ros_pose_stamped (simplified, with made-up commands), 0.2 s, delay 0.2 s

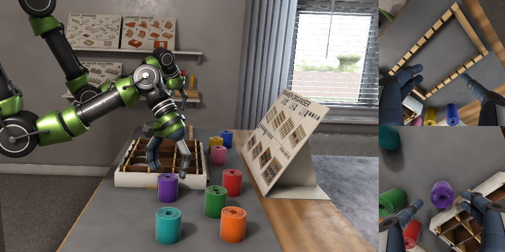R 565 -170 95, 0 0 -100, -82 57 0, 72, tips 0 -45 146, 12 44 146, -12 44 146. L 557 454 137, 0 0 -100, 73 68 0, 72, tips 0 45 146, 12 -44 147, -12 -44 147. Base. Camera 607 -985 415, 1 97 -24, 100 0 4
right_pose: {position: {x: 0.5655, y: -0.1699, z: 0.0951}, orientation: {x: -0.463, y: 0.886, z: 0.001, w: 0.001}}
right_gripper: {position: 0.0719}
right_thumb: {thumb_x: 0.0000, thumb_y: -0.0453, thumb_z: 0.1457}
right_index: {index_x: 0.0115, index_y: 0.0436, index_z: 0.1464}
right_middle: {middle_x: -0.0115, middle_y: 0.0438, middle_z: 0.1464}
left_pose: {position: {x: 0.5573, y: 0.4544, z: 0.1365}, orientation: {x: 0.400, y: 0.917, z: 0.000, w: 0.001}}
left_gripper: {position: 0.0724}
left_thumb: {thumb_x: 0.0000, thumb_y: 0.0452, thumb_z: 0.1456}
left_index: {index_x: 0.0115, index_y: -0.0443, index_z: 0.1468}
left_middle: {middle_x: -0.0115, middle_y: -0.0442, middle_z: 0.1466}
base: {forward: 0.0000, left: 0.0000, turn_left: 0.000}

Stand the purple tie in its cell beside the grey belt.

right_pose: {position: {x: 0.5654, y: -0.1695, z: 0.0766}, orientation: {x: -0.467, y: 0.884, z: 0.001, w: 0.000}}
right_gripper: {position: 0.0601}
right_thumb: {thumb_x: 0.0000, thumb_y: -0.0389, thumb_z: 0.1457}
right_index: {index_x: 0.0115, index_y: 0.0370, index_z: 0.1464}
right_middle: {middle_x: -0.0115, middle_y: 0.0372, middle_z: 0.1464}
left_pose: {position: {x: 0.5574, y: 0.4546, z: 0.1364}, orientation: {x: 0.400, y: 0.917, z: 0.000, w: 0.001}}
left_gripper: {position: 0.0726}
left_thumb: {thumb_x: 0.0000, thumb_y: 0.0455, thumb_z: 0.1456}
left_index: {index_x: 0.0115, index_y: -0.0446, index_z: 0.1469}
left_middle: {middle_x: -0.0115, middle_y: -0.0446, middle_z: 0.1467}
base: {forward: 0.0001, left: 0.0000, turn_left: 0.000}
